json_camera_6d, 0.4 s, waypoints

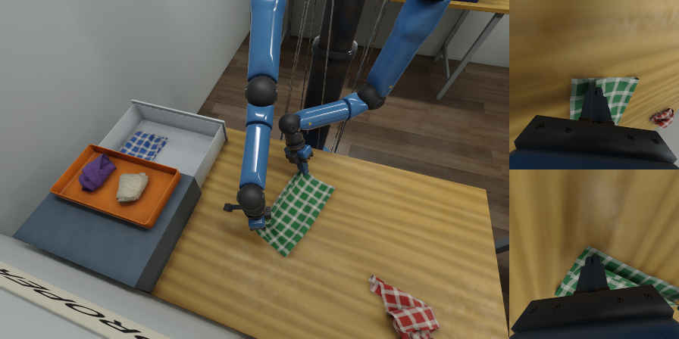R 20 194 887, 13 52 85, -4 -85 53, 2. L 198 7 996, 35 74 58, 69 22 -69, 2. Base. Camera 885, -4 -54 -84
{"right": {"position": [0.020, 0.194, 0.887], "rotation": [-0.990, 0.104, 0.094, -0.039, -0.850, 0.525], "gripper": 0.002}, "left": {"position": [0.198, 0.007, 0.996], "rotation": [0.632, -0.643, 0.432, 0.691, 0.216, -0.690], "gripper": 0.002}, "base": [0.000, 0.000, 0.000]}

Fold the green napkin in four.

{"right": {"position": [0.018, 0.200, 0.896], "rotation": [-0.990, 0.096, 0.100, -0.028, -0.847, 0.531], "gripper": 0.015}, "left": {"position": [0.198, 0.010, 1.004], "rotation": [0.632, -0.641, 0.435, 0.696, 0.222, -0.683], "gripper": 0.014}, "base": [0.000, 0.000, 0.000]}
